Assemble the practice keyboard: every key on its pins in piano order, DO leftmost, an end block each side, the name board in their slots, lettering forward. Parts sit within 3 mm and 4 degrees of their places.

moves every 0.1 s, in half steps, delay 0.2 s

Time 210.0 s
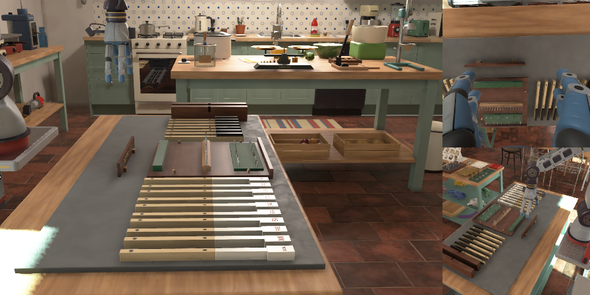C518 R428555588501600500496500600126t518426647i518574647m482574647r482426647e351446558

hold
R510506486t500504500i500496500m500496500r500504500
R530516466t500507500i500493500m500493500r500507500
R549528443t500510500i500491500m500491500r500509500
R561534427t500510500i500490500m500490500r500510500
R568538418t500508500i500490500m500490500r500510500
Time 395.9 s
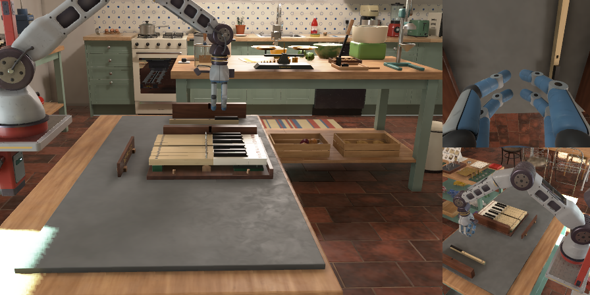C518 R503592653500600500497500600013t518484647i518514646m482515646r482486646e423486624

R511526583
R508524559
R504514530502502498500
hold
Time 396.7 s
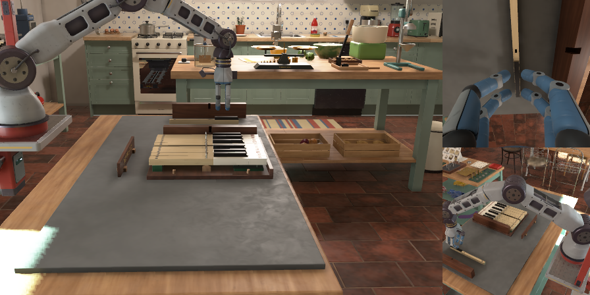C518 R506597675500600500498500600016t518484647i518516646m482516647r482484647e427499637

R498536502500496500500
R496542503500496500500
R496536501500496500500
R498528500
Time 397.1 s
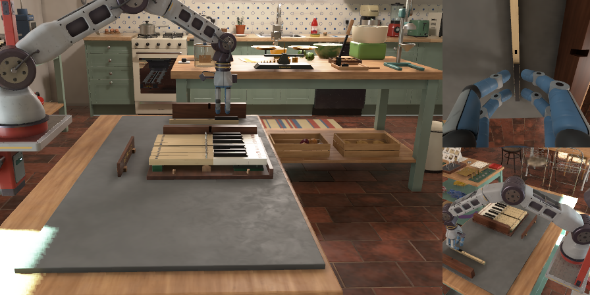C518 R506602675500600500497500600016t518484647i518516646m482516647r482484647e428500637

R500526500
R500516500
R500506500
hold
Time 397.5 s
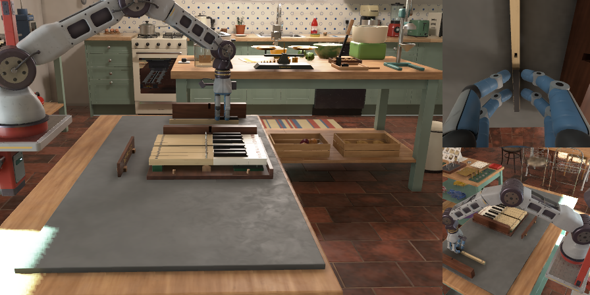C518 R505608675500600500495500600016t518484647i518516646m482516647r482484647e429503638

Rt500503500i500497500m500496500r500503500
Rt500505500i500495500m500495500r500505500
Rt500505500m500494500
Rt500505500i500495500m500494500r500505500
Rt500501499i500498499m500497499r500502499
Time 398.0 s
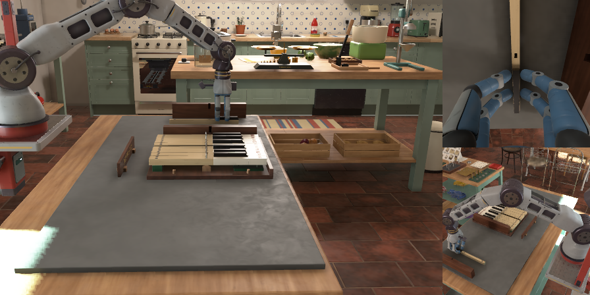C518 R506608675500600500495500600011t518486647i518514646m482513647r482486647e429503638

Rt500506497i500490496m500489495r500510496
Rt500512494i500482491m500481490r500519491
Rt500516493i500478489m500477488r500523488
R500494500
R500482500t500515493
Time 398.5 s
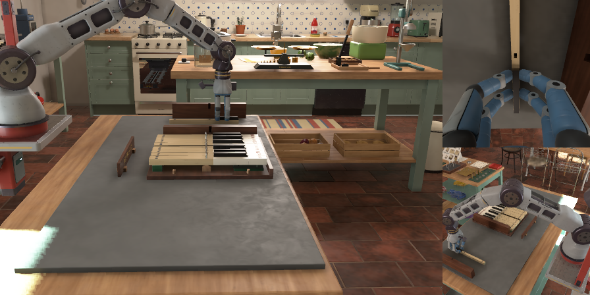C518 R506608675500600500495500600006t518489646i518511646m482510647r482488647e429503638

R500470500
R500468500
R500476500
hold
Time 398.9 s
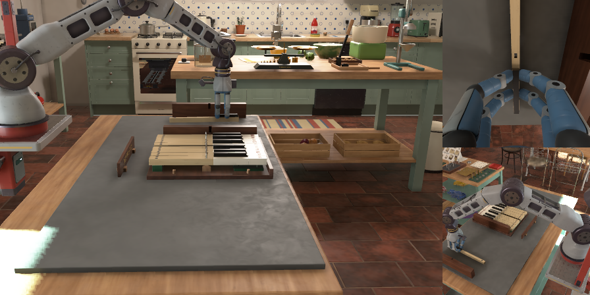C518 R505605675500600500495500600005t518489646i518510646m482510646r482489646e429502638

hold
hold
R502470500
R501438496
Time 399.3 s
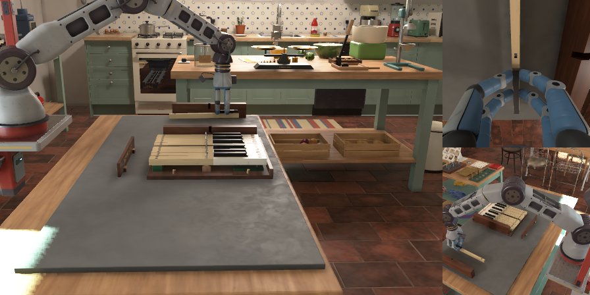C518 R505602675501600500495500600005t518489646i518510646m482510646r482489646e428500638

R501422476
R501432449498500502500
R501456417
R502480397500500502500
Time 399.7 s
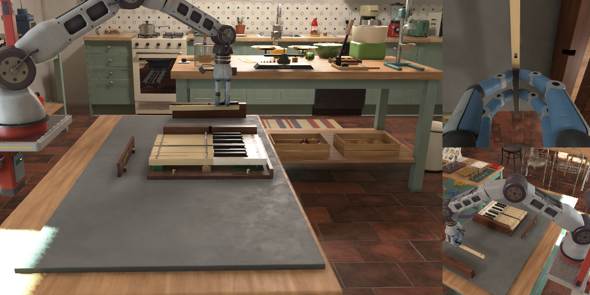C518 R506592673501600500495500600005t518489646i518510646m482510646r482489646e426496636

R502496385
R502500385
R500502385
R500502385
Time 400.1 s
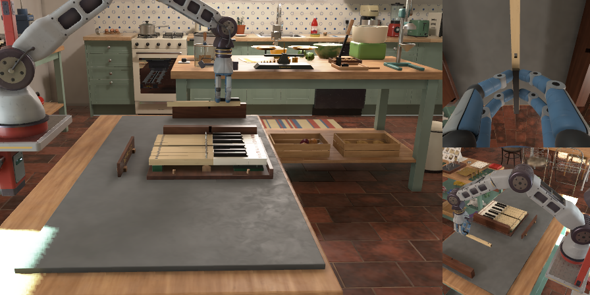C518 R506586653500600500495500600005t518489646i518510646m482510646r482489646e424487625

R500500385498500502500
R502500385
R502502385
R502500385
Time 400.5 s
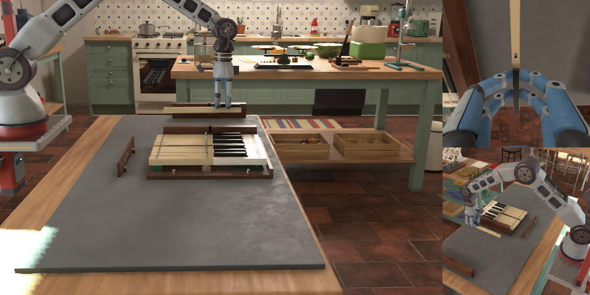C518 R505587629500600500495500600005t518489646i518510646m482510646r482489646e423482613

R502500385
R502502385500500502500
R500502385
R501504387
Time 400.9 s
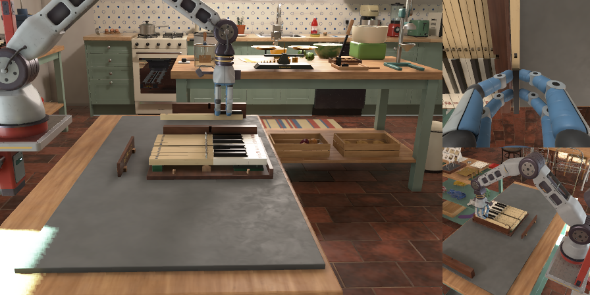C518 R506587605499600500495500600005t518489646i518510646m482510646r482489646e423481601

R501510389
R502518395
R501522415
R502522439
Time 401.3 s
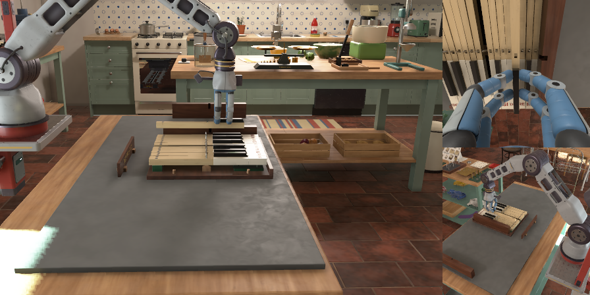C518 R505588582498600500495500600005t518489646i518510646m482510646r482489646e424482590

R502516467
hold
hold
hold
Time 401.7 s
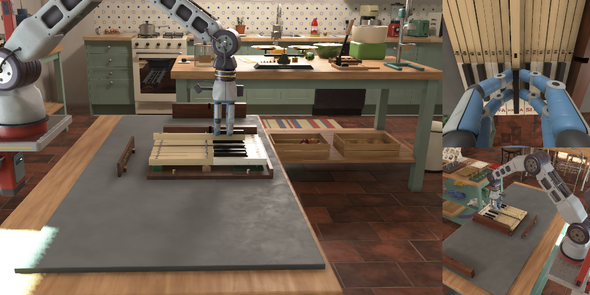C518 R505592568498600500495500600005t518489646i518510646m482510646r482489646e425485583

R500502500500498502500
R498504498
R500506498499498504500
R500506500499500504500
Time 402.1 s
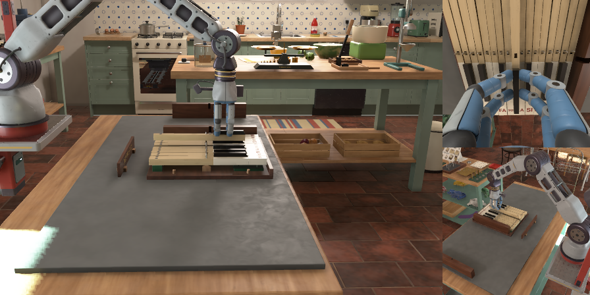C518 R505592568498600500495500600005t518489646i518510646m482510646r482489646e425485583

R502514502501500504500
R500516500501500504500
R500520500
R500516500
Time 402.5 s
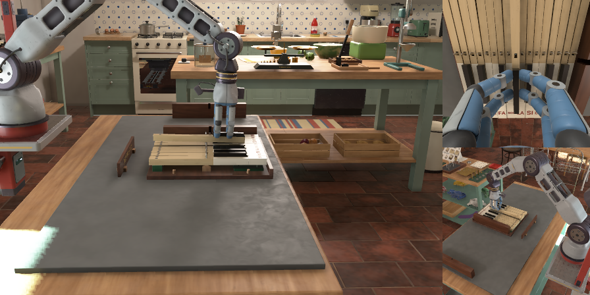C518 R505594568496600500494500600005t518489646i518510646m482510646r482489646e427486583

R500512500
R498508500500500498500
R498504500499500494500
R498500498501500494500
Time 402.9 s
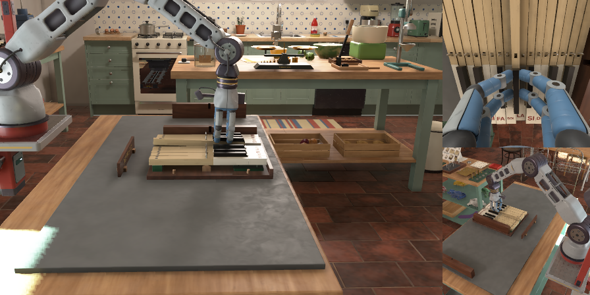C518 R505597568495600500494500600005t518489646i518510646m482510646r482489646e428488582

R498498498501500496500
hold
hold
hold
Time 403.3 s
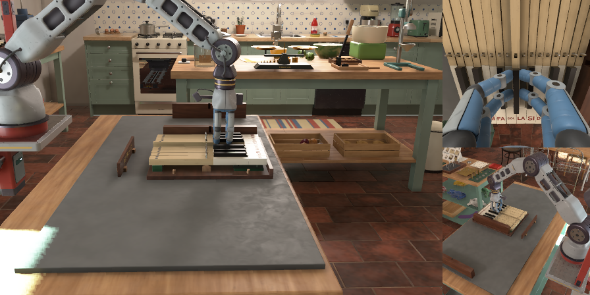C518 R505598568498600500494500600005t518489646i518510646m482510646r482489646e427487582

Rt500511495i500484493m500483492r500516493
Rt500504499i500494498m500494498r500506498
Rt500499500i500501500m500501500r500499500
hold
hold
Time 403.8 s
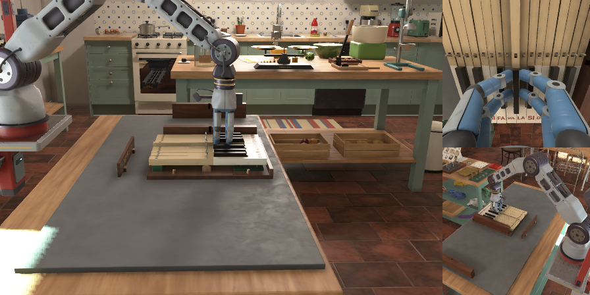C518 R505598568499600500494500600006t518489647i518511646m482511647r482488646e427487582

Rt500499500i500501500m500500499r500500499
Rt500497500i500502500m500502500r500498500
Ri500502500m500503500r500497500
Rm500503500r500498500
Ri500502500
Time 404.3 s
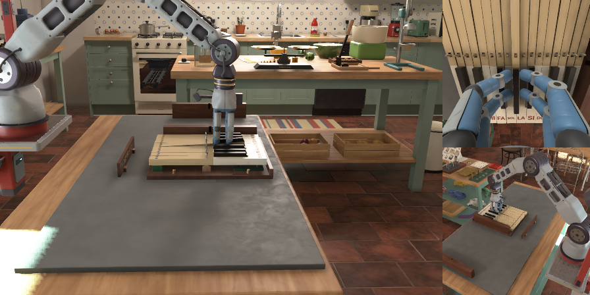C518 R505598568498600500494500600010t518486646i518513646m482513646r482486646e427487582

hold
Rm500501500
hold
Rt500499500
hold
R500496502
R501472504
R500450512t500498500i500502500m500502500r500497500
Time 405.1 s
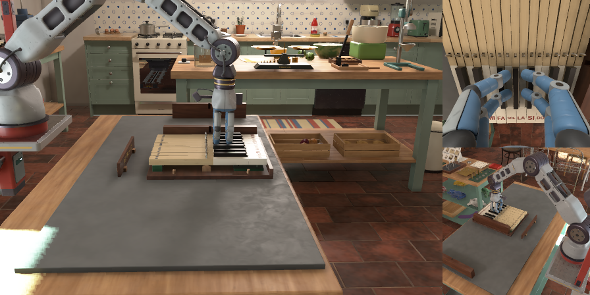C518 R505598568498600500494500600015t518484646i518516646m482516647r482485646e427487582

R496452545t500495500i500506500m500506500r500494500
R493470582t500492500i500508500m500508500r500491500
R490488604i500507500
R491496608500502500500
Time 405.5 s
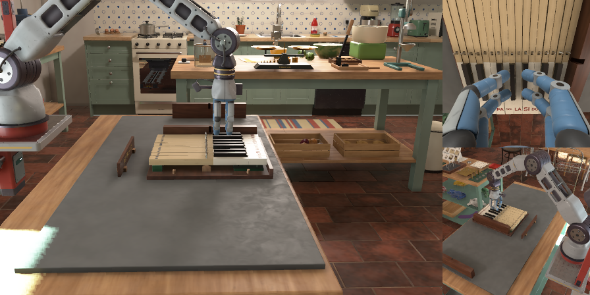C518 R505590571499600500494500600020t518482646i518518646m482518647r482482646e424483585

R491502610500502500500
R491500612
R489500611
R489502611500502500500
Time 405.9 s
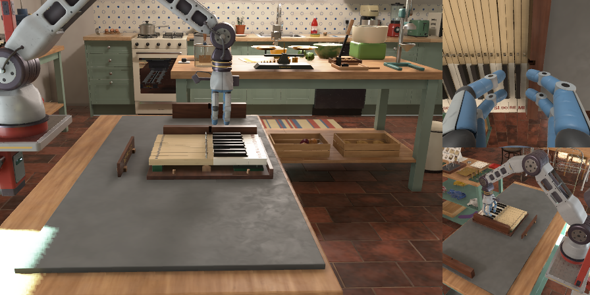C518 R503589597499600500495500600033t518475646i518524646m482524647r482475646e422480598

R491502610
R491502612
R491500610
R489502611
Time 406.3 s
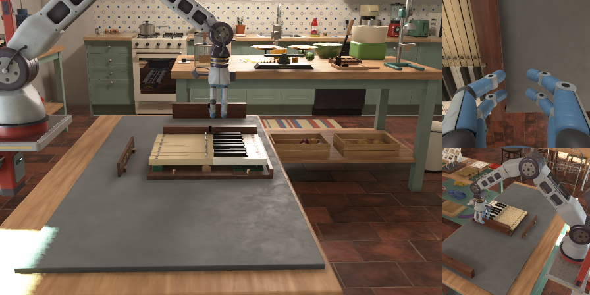C518 R502589617499600499496501600033t518475646i518525646m482524647r482475646e421480607

R489502611502502498500
R489502611
R491500610
R491502610
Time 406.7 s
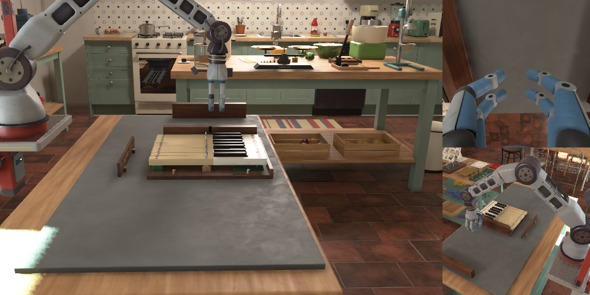C518 R500589640499600500496500600033t518475646i518525646m482524647r482475646e421481618

R491502610
R491502610500502500500
R491502612
R489502613
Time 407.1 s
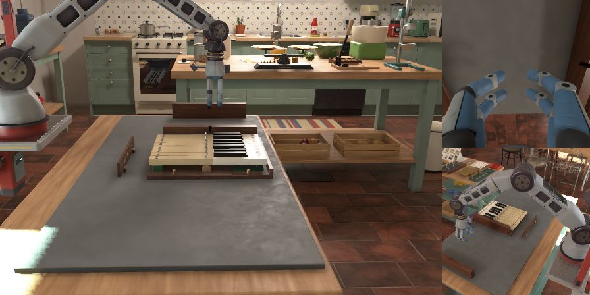C518 R498590663500600500497500600033t518475646i518525646m482524647r482475646e421486630

R491504608
R490506602
R493508584
R494506561
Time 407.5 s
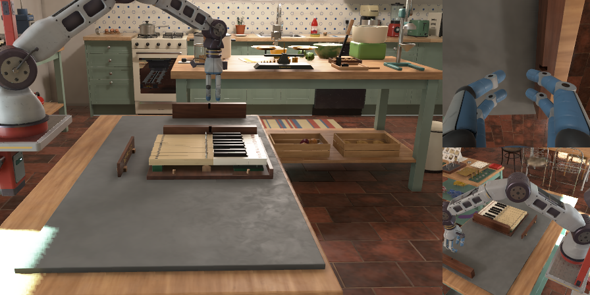C518 R496590686500600500498500600033t518475646i518525646m482524647r482475646e421493642

R498504533
R498502512
hold
hold
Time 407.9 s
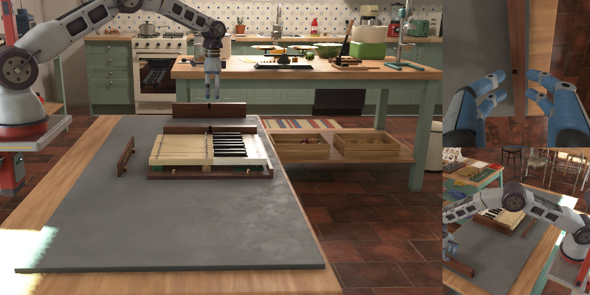C518 R495591700500600500498500600033t518475646i518525646m482524647r482475646e421500649

R498516500
R494534503500498500500
R492540503500496500500
R494534501
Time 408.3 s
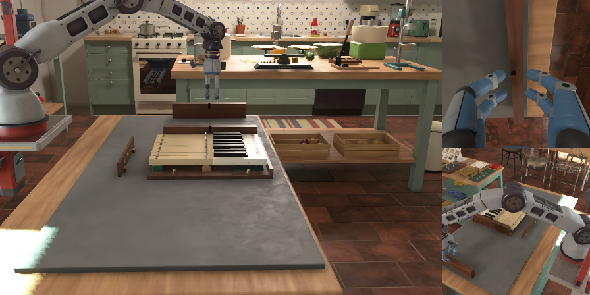C518 R495593700500600500498500600033t518475646i518525646m482524647r482475646e421501649

R498530498
R500526500
R500516500
hold
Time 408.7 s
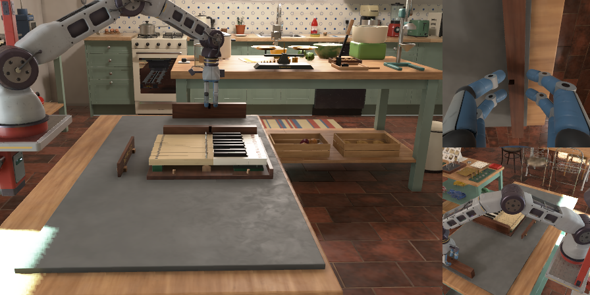C518 R494600700500600500496500600033t518475646i518525646m482524647r482475646e422503651

hold
Rt500501500i500499500m500498500r500501500
Rt500505500i500495500m500495500r500504500
Rm500495500
Rt500505500i500495500m500495500r500504500
Rt500502500i500495500m500499500r500504500
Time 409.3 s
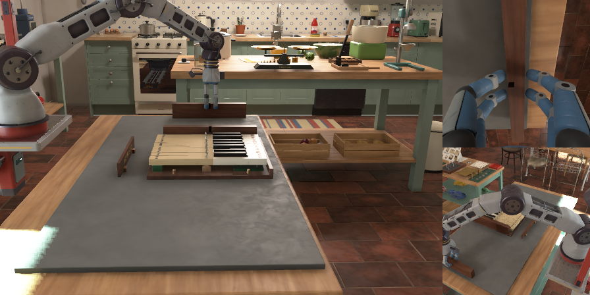C518 R494602700500600500496500600030t518477646i518523646m482522647r482476646e422504651

Rt500499500i500501500r500504501
Rt500504499i500495498m500494498r500503499
Rt500512496i500484494m500483494r500513495
Rt500518493i500474489m500474489r500524489
Rt500520491i500472487m500471486r500527487
R500496500m500472487r500526488
R500484500i500473488
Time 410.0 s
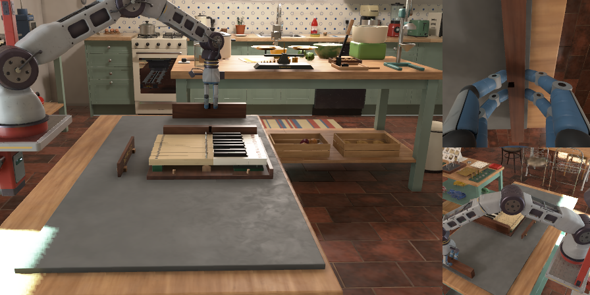C518 R494602700500600500496500600021t518481646i518519646m482518646r482481646e422504651

R500472500t500519492
R500476500
R500488500
hold
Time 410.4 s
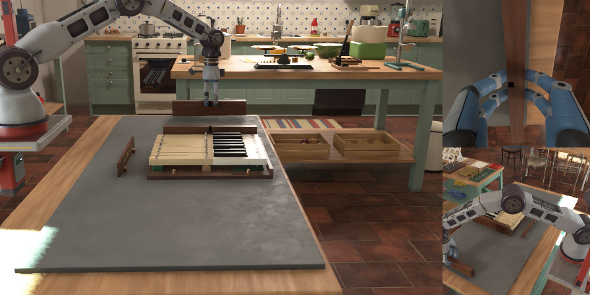C518 R494598700500600500496500600021t518482646i518519646m482518646r482481646e422503650

hold
R500468500
R502438498
R502418486500504500500
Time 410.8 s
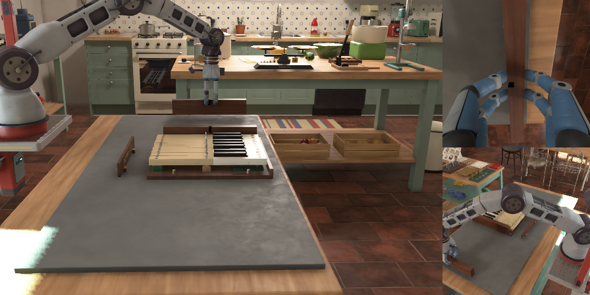C518 R494598700500600500496500600021t518482646i518519646m482518646r482481646e422502650

R502426467500510500500
R502442437500532500500
R502466413500552500500
R504486395498562500500
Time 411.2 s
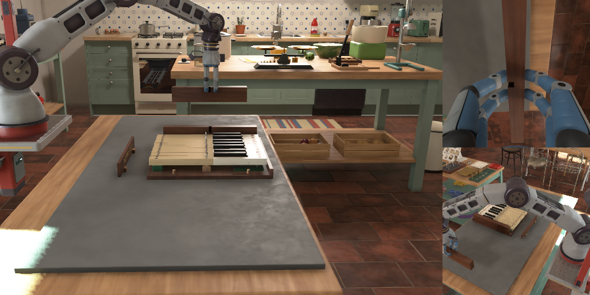C518 R494583696500600500501500600021t518482646i518518646m482518646r482481646e419495647

R501494389498562500500
R503498387498560500500
R503498389500560500500
R503498389500560500500
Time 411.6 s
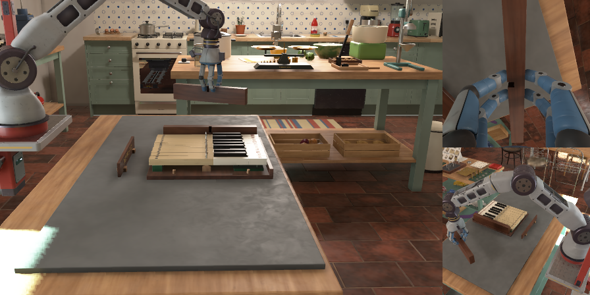C518 R495580674500600500543500590021t518482646i518518646m482518646r482481646e417484636

R503498389500560500500
R503498389498560500500
R503498389498560500500
R503498389498560500500
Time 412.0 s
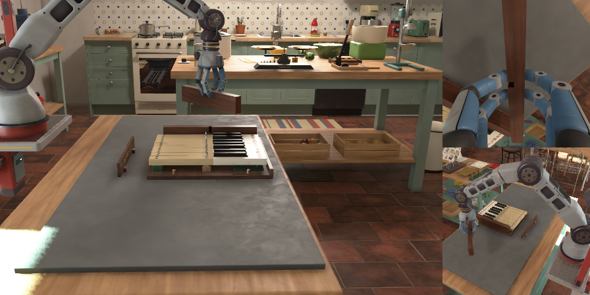C518 R495580651500600500577499563021t518482646i518518646m482518646r482481646e415477624

R503498389500560500500
R503498389500560500500
R503498387500560500500
R503500389498560500500
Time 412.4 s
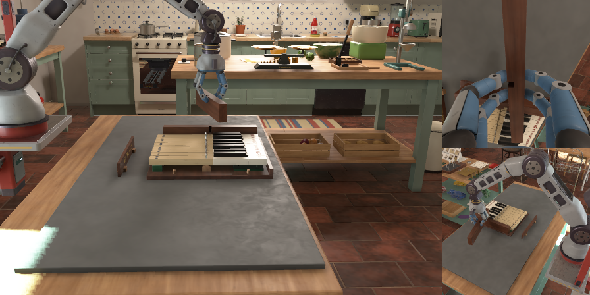C518 R495580627500600500597499525021t518482646i518518646m482518646r482481646e414473613

R503498389498560500500
R503500389500562500500
R503498387500562500500
R503498389498560500500
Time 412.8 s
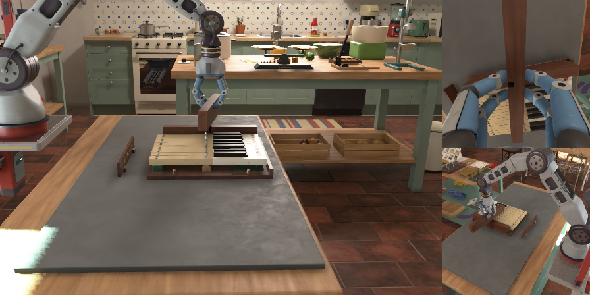C518 R495580604500600500598500481021t518482646i518518646m482518646r482481646e414472602

R503498389498560500500
R503500389500560500500
R503500389500562500500
R503500389498562500500r500525489
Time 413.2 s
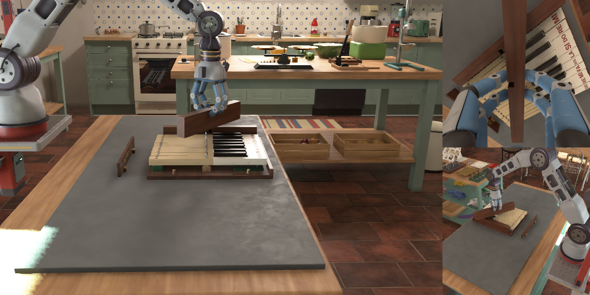C518 R496580581500600500581500441021t518482646i518518646m482518646r482481646e414472591

R503498389498560500500
R503500389498560500500
R503500389500560500500
R504504395500562500500
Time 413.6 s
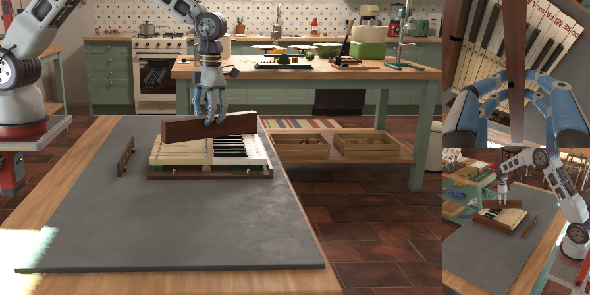C518 R496581557500600500548500412021t518482646i518518646m482518646r482481646e415474580

R503512405498558500500
R503524433498538500500
R501534464
R500526488
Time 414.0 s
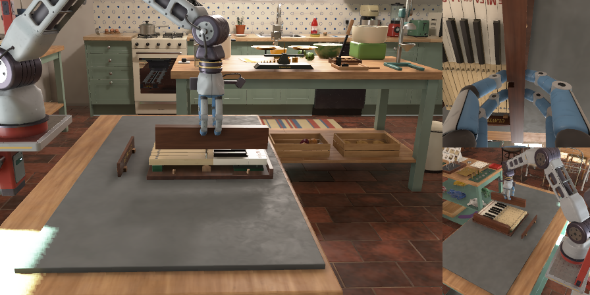C518 R496583536500600500508500400021t518482646i518518646m482518646r482481646e417479569

R499510496498500498500
hold
R498498500500500500500
hold
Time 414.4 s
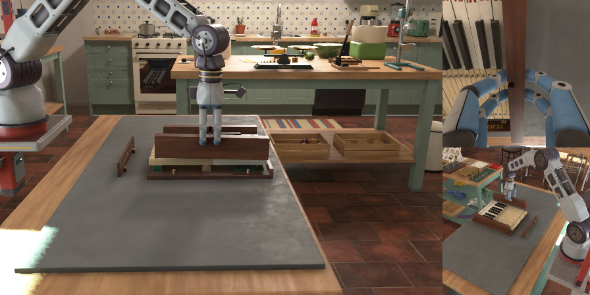C518 R496587533500600500504500400021t518482646i518518646m482518646r482481646e419483566

R500498500
hold
R498506500500500498500
R496516501499500496500
R496524501
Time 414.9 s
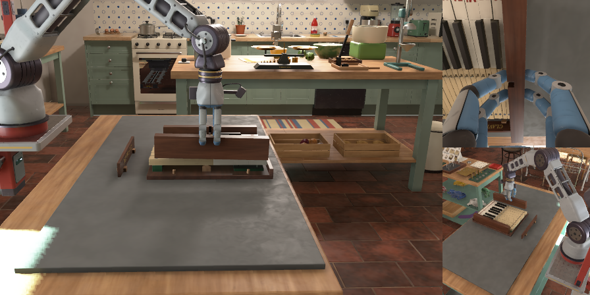C518 R496587533500600500505500400021t518482646i518518646m482518646r482481646e419482566

R498528500
R500526500
R500522500
R500514502
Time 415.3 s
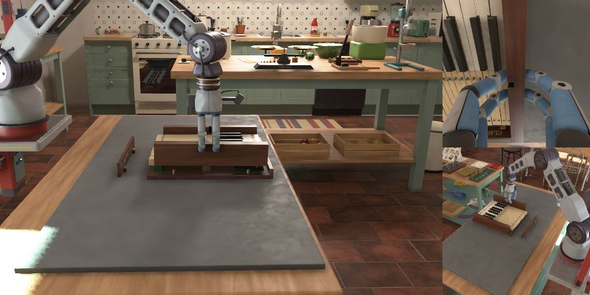C518 R495593534501600500505500400021t518482646i518518646m482518646r482481646e419483566

R501508504
R501504504
R500504502
R500506500
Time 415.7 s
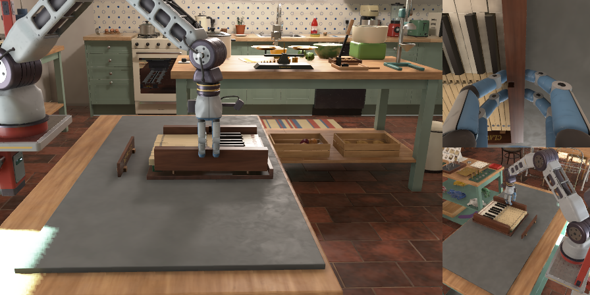C518 R496596534501600500505499400021t518482646i518518646m482518646r482481646e420485565

R500508500
R498510500
R498510500
R500506500
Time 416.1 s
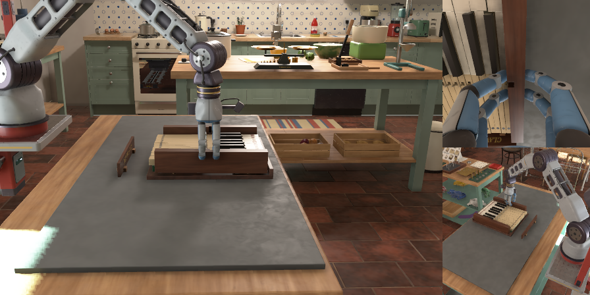C518 R496598534501600500505500400021t518482646i518518646m482518646r482481646e421485565

R500502500
Rt500520491r500524490
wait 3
R500502500t500510496i500486495m500485495r500513496
Rt500499500i500499500m500499500r500501500
Ri500501500m500501500r500499500
hold
Rt500500499i500501500m500500499
Rt500499500m500501500r500499500
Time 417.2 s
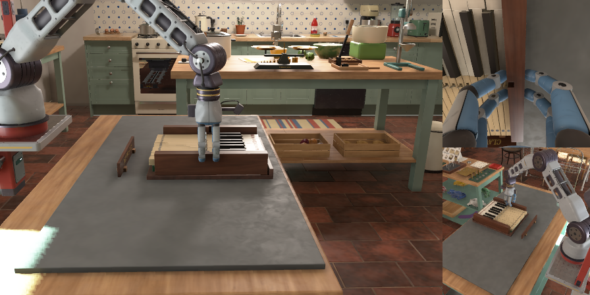C518 R496599534502600500505499400025t518480646i518520646m482520647r482479646e421486565

R500500500t500498500i500502500m500502500r500498500
Rt500498500
Rt500499500
Rm500501500
Rt500499500i500501500m500501500
Rm500501500
hold
R498484500r500499500
R496456503
R479446511500486500500t500502500i500497500m500497500r500503500
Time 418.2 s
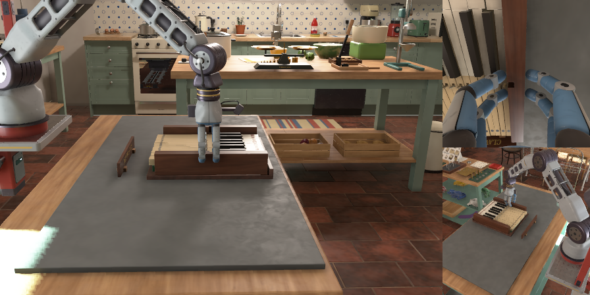C518 R496599534501600500505500400031t518477646i518523647m482523647r482477646e421486565

R451460525500462500500t500504500i500495500m500495500r500504500
R425480539500442500500i500495500m500495500r500504500
R409492547500434502500t500504500i500495500m500496500r500504500
R404500549500430502500t500499500i500499500m500499500r500501500
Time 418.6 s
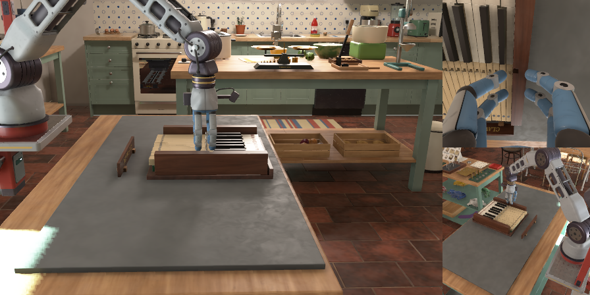C518 R491591537502600500516499401026t518478646i518521647m482521647r482479646e416479568

R402502550502428502500t500505499i500492498m500492498r500508498
R402502550502428502500t500500501i500499500m500499500r500501500
R402502550500428502500t500501500i500498500m500498500r500501500
R402500550500428500500t500507498i500490497m500490497r500510497
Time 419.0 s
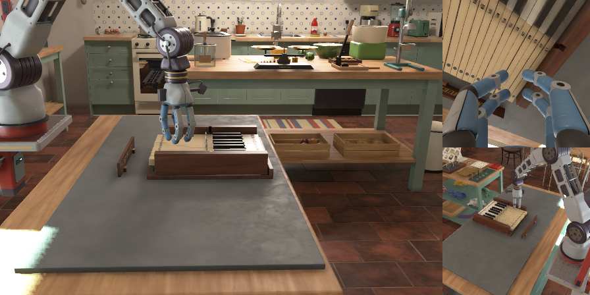C518 R472590547501600500561499421019t518481646i518516646m482516646r482483646e404467574

R402500550500430500500t500501500i500502500m500502500r500499500
R405502547500430502500i500504501m500504501r500497501
R409504547500430502500
R426510538500442502500
